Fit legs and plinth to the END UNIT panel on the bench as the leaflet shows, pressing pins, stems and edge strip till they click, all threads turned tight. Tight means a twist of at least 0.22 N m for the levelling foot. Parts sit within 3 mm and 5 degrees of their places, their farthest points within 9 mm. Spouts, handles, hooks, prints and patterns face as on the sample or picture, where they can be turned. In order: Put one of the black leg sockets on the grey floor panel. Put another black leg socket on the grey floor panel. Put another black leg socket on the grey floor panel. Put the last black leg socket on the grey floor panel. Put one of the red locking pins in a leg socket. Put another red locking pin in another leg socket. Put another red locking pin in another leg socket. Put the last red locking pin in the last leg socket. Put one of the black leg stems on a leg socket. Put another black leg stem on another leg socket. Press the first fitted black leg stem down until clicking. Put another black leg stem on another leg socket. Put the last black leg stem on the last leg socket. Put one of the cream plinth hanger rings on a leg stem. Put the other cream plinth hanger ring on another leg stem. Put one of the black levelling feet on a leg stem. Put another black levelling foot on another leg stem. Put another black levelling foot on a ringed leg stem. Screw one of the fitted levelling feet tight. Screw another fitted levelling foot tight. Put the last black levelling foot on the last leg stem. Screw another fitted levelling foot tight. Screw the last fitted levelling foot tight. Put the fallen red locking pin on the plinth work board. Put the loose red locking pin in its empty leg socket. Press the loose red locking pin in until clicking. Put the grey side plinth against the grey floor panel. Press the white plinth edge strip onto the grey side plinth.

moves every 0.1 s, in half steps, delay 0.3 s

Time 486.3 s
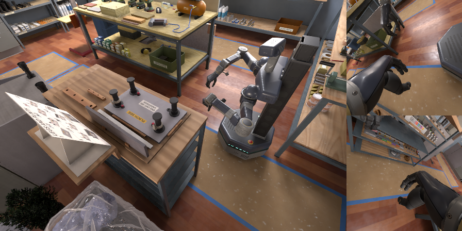C548 R580757574499600500407500464026t515526624i524567625m506567626r490540566l478539560e659707641 L564755500500600500493500400030t515476624i524431626m506431625r490460566l479461559e601706410

R500538500e500538500 L501536498e500538500
R500540500e500542500 L500540500e499540502
R501542498e500544500 L500542500e499542502
R503544500e500546500 L503544500e499546502
R502544501e500546500 L503544500e500546500
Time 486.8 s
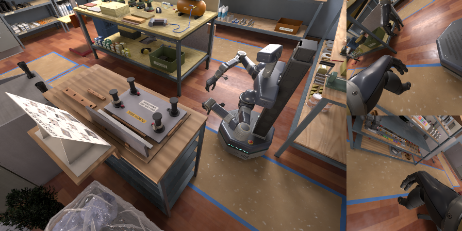C548 R580768574500600500407500464026t515526624i524567625m506567626r490540566l478539560e659718641 L564766500500600500493500400030t515476624i524431626m506431625r490460566l479461559e601717410

R502538501e500544500 L502538501e499542502
R500530500e500538500 L500530500e499536502
R500520500e500524500 L500522500e500524500
R501512498e500512500 L503512500e500512500
R503504500 Le496508502
